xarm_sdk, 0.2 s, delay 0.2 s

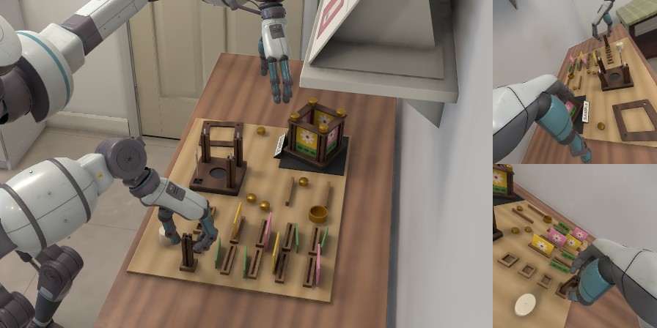R 739 -31 95, 0 1 -100, 94 33 0, 32, tips 22 32 153, 34 84 155, 9 84 155. L 652 514 166, 0 -2 -100, -72 70 -1, 119, tips 21 14 152, 30 -130 154, 6 -130 154. Base. Camera 1351 -858 1114, -39 68 -62, 87 49 0
right.set_servo_cartesian([738.6, -30.8, 95.3, 179.9, -0.8, 109.4])
right.set_gripper_position(228)
right.move_thumb(21.6, 32.0, 153.3)
right.move_index(34.1, 84.2, 155.0)
right.move_middle(8.8, 84.3, 154.7)
left.set_servo_cartesian([652.5, 513.6, 166.3, -179.3, -0.8, -134.2])
left.set_gripper_position(850)
left.move_thumb(21.4, 13.5, 151.9)
left.move_index(29.9, -129.6, 153.6)
left.move_middle(5.8, -130.1, 154.5)
base.move(0.0, 0.0, 0.0)

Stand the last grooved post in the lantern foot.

right.set_servo_cartesian([738.5, -30.8, 95.5, 179.9, -0.8, 109.3])
right.set_gripper_position(112)
right.move_thumb(21.7, 40.0, 153.4)
right.move_index(34.1, 73.3, 155.1)
right.move_middle(8.8, 76.1, 154.7)
left.set_servo_cartesian([652.4, 513.6, 166.3, -179.3, -0.8, -134.2])
base.move(-0.1, 0.1, 0.0)
